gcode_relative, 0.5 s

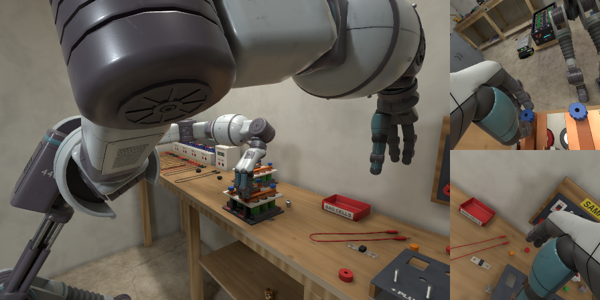R 583 -637 311, 0 0 -100, 100 0 0, 119, tips 21 -14 152, 30 130 154, 6 130 155. L 547 -190 113, 1 -1 -100, 93 36 0, 14, tips 18 -40 153, 35 -77 156, 9 -72 154. Base. Camera -54 -834 464, 60 77 -20, 78 -62 -3

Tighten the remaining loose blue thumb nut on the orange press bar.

T2 G91 G1 X-0.4 Y-0.5 Z0.4 A0.0 B0.0 C0.0 S19.9
T2 M100 (thumb) -4.3 20.7 5.0
T2 M100 (index) 2.7 -20.0 6.0
T2 M100 (middle) -0.2 -5.6 1.2
